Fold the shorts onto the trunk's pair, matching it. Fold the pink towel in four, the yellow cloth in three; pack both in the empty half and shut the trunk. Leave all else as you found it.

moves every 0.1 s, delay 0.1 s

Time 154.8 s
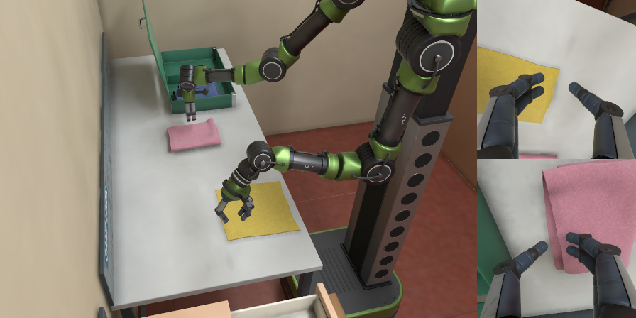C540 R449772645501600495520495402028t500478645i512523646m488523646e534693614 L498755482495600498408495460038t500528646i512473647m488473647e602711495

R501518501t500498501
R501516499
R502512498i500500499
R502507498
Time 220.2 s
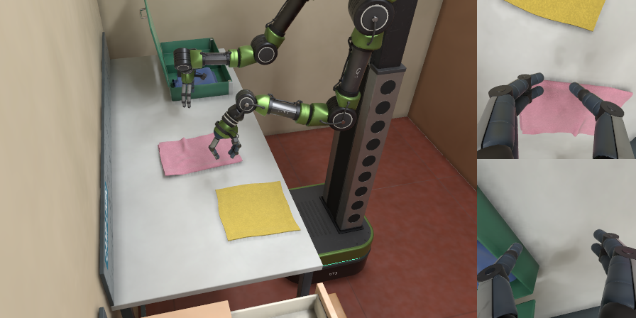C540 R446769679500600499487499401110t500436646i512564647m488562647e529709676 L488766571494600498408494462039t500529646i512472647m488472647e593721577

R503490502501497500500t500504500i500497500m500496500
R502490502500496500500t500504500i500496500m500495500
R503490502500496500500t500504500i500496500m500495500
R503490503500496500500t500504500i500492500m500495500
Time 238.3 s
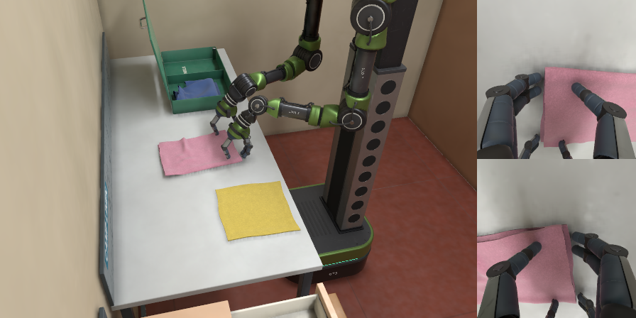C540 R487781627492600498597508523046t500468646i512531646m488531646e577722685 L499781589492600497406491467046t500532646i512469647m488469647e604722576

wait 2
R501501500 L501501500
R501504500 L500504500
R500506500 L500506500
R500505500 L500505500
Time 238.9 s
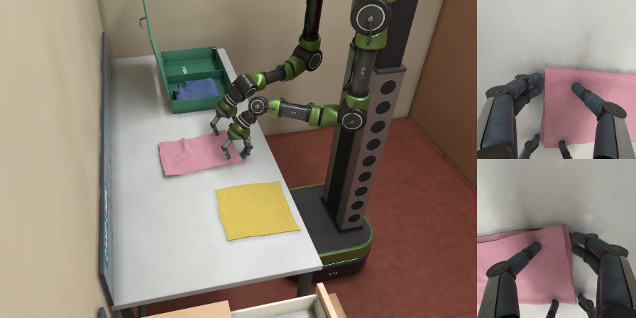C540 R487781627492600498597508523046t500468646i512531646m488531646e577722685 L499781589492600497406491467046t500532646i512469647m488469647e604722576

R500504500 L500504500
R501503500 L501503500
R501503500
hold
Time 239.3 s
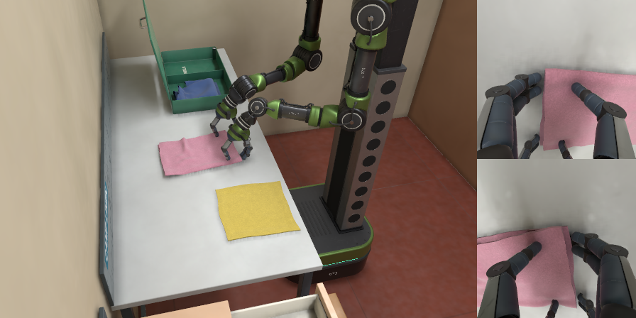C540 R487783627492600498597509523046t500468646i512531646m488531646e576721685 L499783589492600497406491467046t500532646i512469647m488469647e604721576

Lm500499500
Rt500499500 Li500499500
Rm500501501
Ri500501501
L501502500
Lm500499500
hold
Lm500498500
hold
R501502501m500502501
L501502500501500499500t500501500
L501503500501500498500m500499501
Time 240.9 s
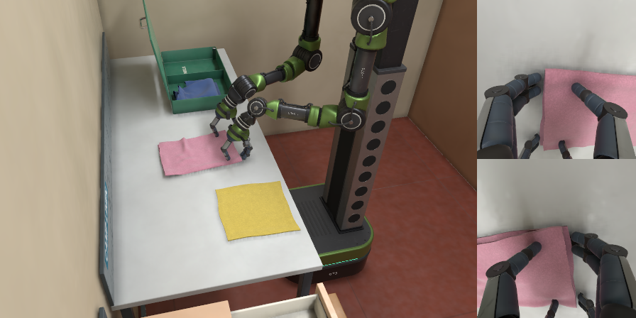C540 R486783627493600498597508523046t500468645i512531647m488531647e576722684 L499783589493600498406493467047t500532645i512469646m488468647e603722576

R499501500t500525491i500480494m500480494 L499502499t500479494i500516496m500516496
R499501500t500520493i500483495m500482495 L499501499t500476491i500520494m500520494
R499501500t500510497i500490498m500489498 L500501500t500486496i500513497m500514497
Rt500501502i500497501m500497501 L499501500t500495500i500506500m500507500
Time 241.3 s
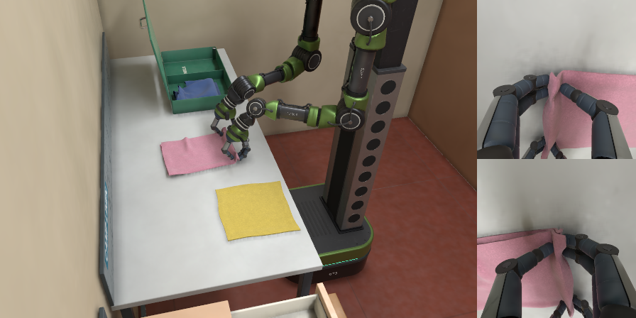C540 R486783627493600498597507523010t500488639i512515643m488515643e575722684 L498783589493600498406493467015t500514640i512483643m488482644e602722576

R499501500t500499503i500499502m500499502 Lt500499502i500502501m500503501
R499502500t500496503i500502502m500501501 L498502499t500502502i500500501m500501500
R498502500t500493504i500504502m500503502 Lt500506504i500497502m500498501
Rt500490504i500506502m500505502 L498502499t500510505i500495502m500496502
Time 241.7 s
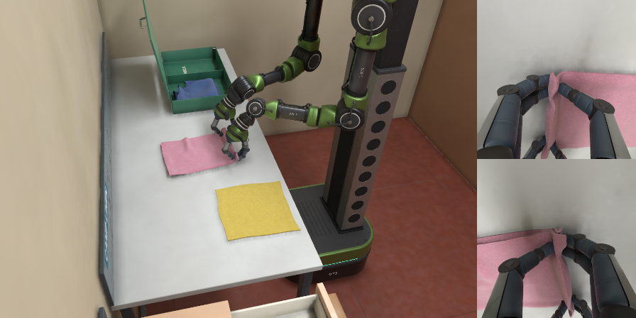C540 R485783627493600498597508523007t500489641i512514645m488514645e575722683 L498783588493600498406493467008t500510641i512485645m488484645e602722577

R498502500t500493504i500503502m500503502 Lt500508504i500497501
R499503500t500493504m500502501 L498503499t500503502i500501500m500501500
R498504500t500497503i500498501m500499501 L498503499t500498500i500506499m500505499
R498504500t500503499i500494498m500494498 Lt500492497i500511497m500510497
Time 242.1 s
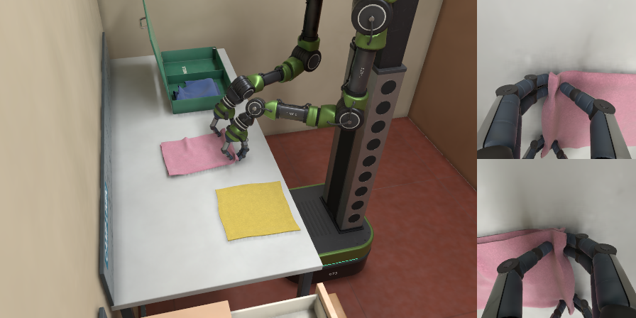C540 R485783627492600498597508523016t500485643i512518646m488518646e575721683 L497783588493600498406492467016t500514643i512482646m488481646e601721577

R498503500t500511496i500488496m500487496 L499503499t500486493i500515494m500515494
R499503500t500518492i500483493m500482493 L499502499t500482491i500517493m500517493
R500502500t500518491i500484493m500483493 L499502499t500480490i500518492m500518493
R500502500t500520489i500483492m500482492 L500502499t500478488i500520491m500520491
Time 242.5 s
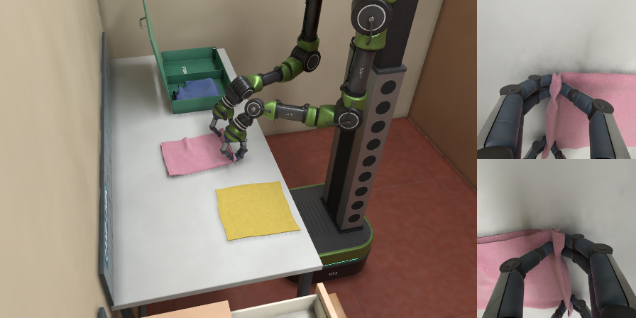C540 R484783626492600498597508523004t500490642i512511645m488512645e574722683 L496783588493600498406493467005t500509641i512488645m488487644e601722577

Rt500521488i500481491m500480491 L500503499
R499502500t500522487i500480491m500479490 L499502499t500478488i500520491m500521491
R498502500
Rt500523487m500479490 L499502499
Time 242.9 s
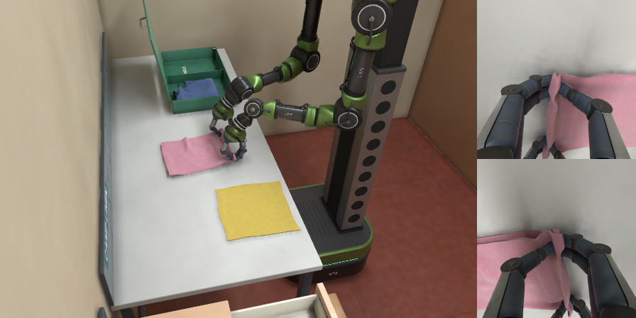C540 R483783626493600498597508523002t500492641i512510644m488511645e574722682 L496783588493600498406493467003t500508641i512489645m488487644e600722577

R498501500i500481490 L499503499i500520490
R499502500 Lt500478487m500521490
Rm500478490 L500502499
hold
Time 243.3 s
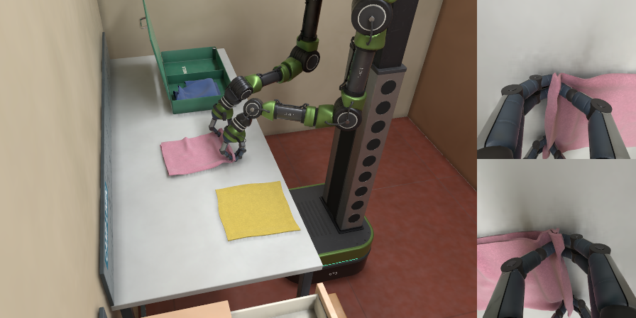C540 R483783626493600498597508523001t500492641i512509644m488511645e573721682 L495783588493600498406493467002t500508641i512489645m488488645e600722577

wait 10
R500497500 L500497499501500499500
R500491500501500499500 L500491498
R499485500501500498500 L498485498501500498500
R497480499501500498500 L497481498
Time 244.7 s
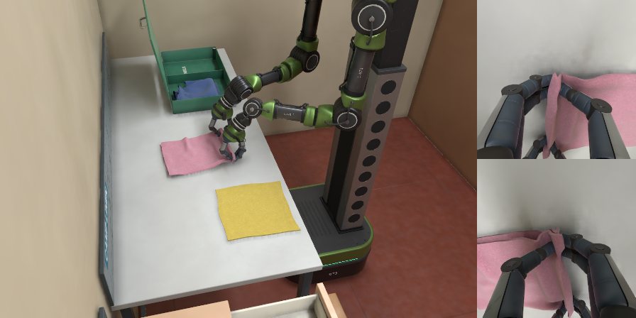C540 R483783626493600498597507523001t500492642i512509644m488511645e573722682 L495782588494600499406494467002t500507641i512490645m488488645e599722577

R496478499501500498500m500478489 L496478498500501498500
R495477499500500498500i500480490 L496477498500501498500
R493477498500500498500 L494477497
R491477497500501498500 L491477496501500498500
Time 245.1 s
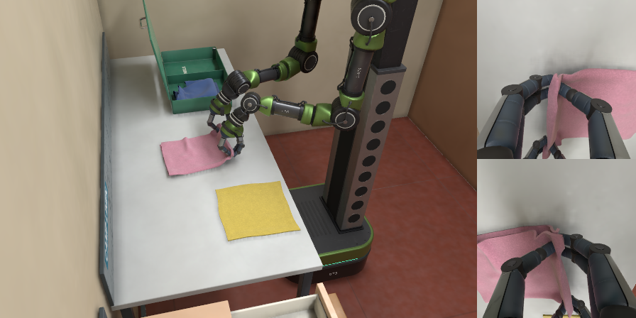C540 R481777626495600499597505523001t500492641i512509644m488511645e571721681 L494777587496600499406496467002t500507641i512489645m488488645e597721577

R489477496501501498500 L488477495501500498500
R487477495501500497500 L486477494501500497500
R484477494501500497500 L485478494
R482478494 L483478493500500497500
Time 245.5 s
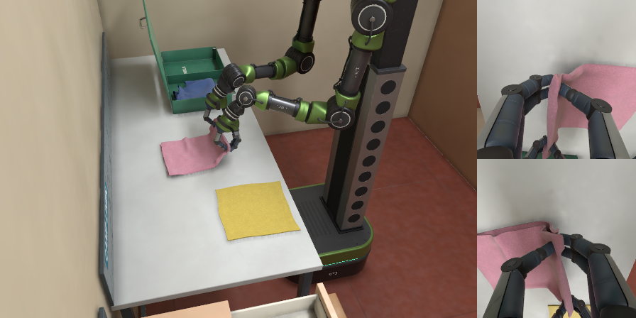C540 R478768624498600499597502523001t500492641i512509644m488511645e567721678 L490768586499600500405499467002t500507641i512489645m488488645e592721578

R480480494501500498500 L480480492
R479482493501500498500 L479482491500500497500
R477485492501500497500 L477485491
R475487492 L475486490501500498500
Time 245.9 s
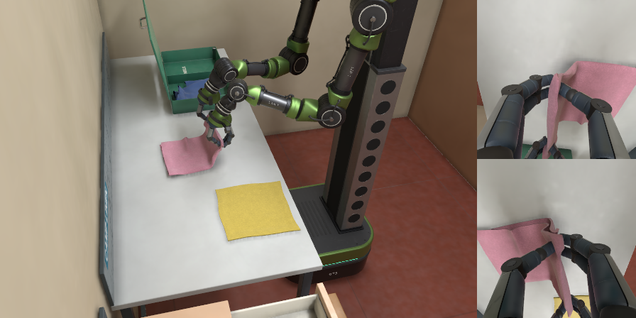C540 R472762622501600500597499523001t500492641i512509644m488511645e559719673 L484762584501600500405501467002t500507641i512489645m488488645e584720579

R474489491501501497500 L474490489501501498500
R474492491 L473492489501501497500
R473495491501501497500 L474495489
R473498491 L473497489501500497500
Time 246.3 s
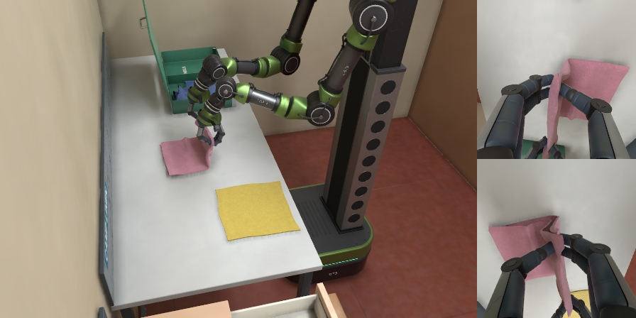C540 R463758619504600501597496522001t500492641i512509644m488511645e549716667 L476758580504600501405504468002t500507641i512489645m488488645e573717579

R473501491500500497500 L474501489i500521490
R475504492500500498500 L474504489500500498500
R476507492501500498500 L476507490500500498500
R477509493501500498500 L477509491500500498500
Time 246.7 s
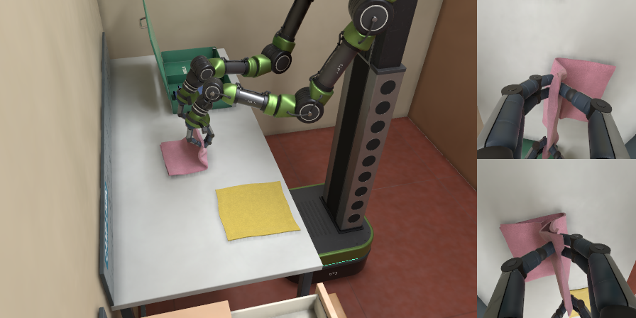C540 R453758616508600502597492522001t500492641i512509644m488511645e540712663 L465758576508600502406508468002t500507641i512489645m488488645e563713578

R478512493501500498500 L479512491501500498500
R480514494500500498500 L480514491501500498500
R482516494500501498500 L483515492501500498500
R484516495500501498500 L485516493500500498500
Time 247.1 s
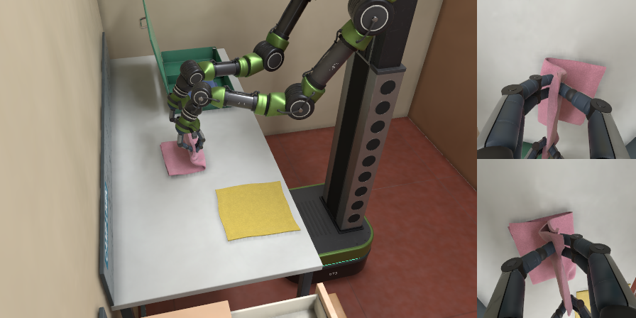C540 R446761613510599503597489522001t500492641i512509645m488511645e532707659 L458761574511599503406511468002t500507641i512489645m488488645e554709577

R486517496 L487518494500501498500
R489518497501500498500 L489518495
R491519498 L491519495500500499500
R493518499501500498500 L494519496500500499500
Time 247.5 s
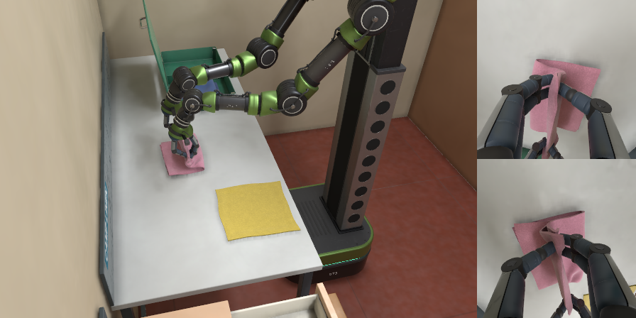C540 R440767611514599503597486521001t500492641i512509645m488511645e525702656 L452767572514599503406515469002t500507641i512489645m488488645e547704576

R495518499 L495518497500500498500m500521490
R496518500 L497517498
R498517501500500499500 L499516498500500499500
R500515501 L501515499501500499500
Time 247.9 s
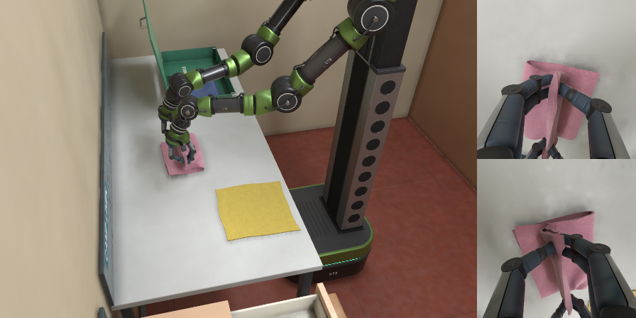C540 R437773610516599504596484521001t500492641i512509645m488511645e520697653 L449774571516599504406517469002t500507641i512489645m488488645e542701576

R501509501 L501510499
R501505502
R501502502
hold
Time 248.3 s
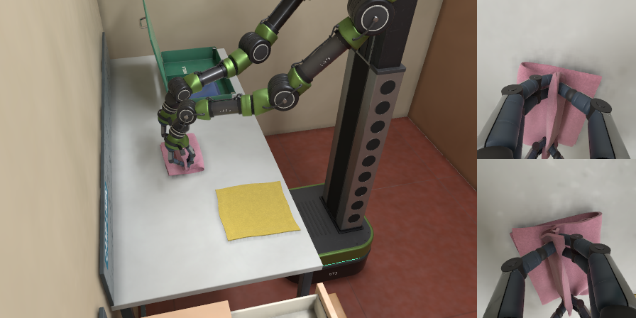C540 R437777610517599504596483522001t500492641i512509645m488511645e518695652 L449777571517598505407518469002t500507641i512489645m488488645e540699575

hold
R500500501500500503500i500480490m500478489 L502501499499500503500t500479488
R498499501499500505500t500515492i500487494m500484493 L501500499498500506500t500486493i500515493m500515494
R497498500498500508500t500500501i500500499m500498498 L500500499497500508500t500501501i500502499m500502499
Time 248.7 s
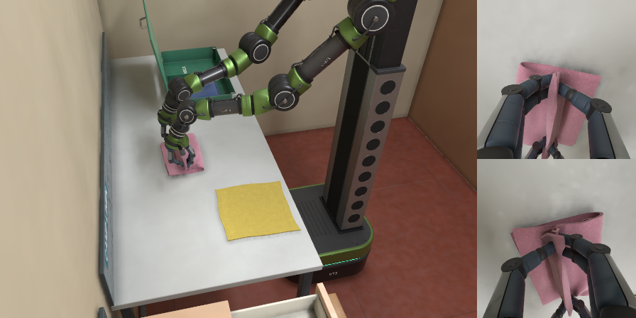C540 R437777610516599504596484522001t500492641i512509645m488511645e518695652 L449777571517598505406517469002t500507641i512489645m488488645e540699575

R497498501498501509500t500490504i500508502m500506501 L500499499497500509500t500512504i500493501m500494501
R497498500498500509500t500485504i500512502m500510501 L500499499498500509500t500516504i500489501m500490501
R497499500498500509500i500509501m500507501 L500498499498500509500t500514503i500491501m500492501
R497498498498500509500t500487501i500509500m500509500 L499498499498500509500t500511502i500491501m500489501
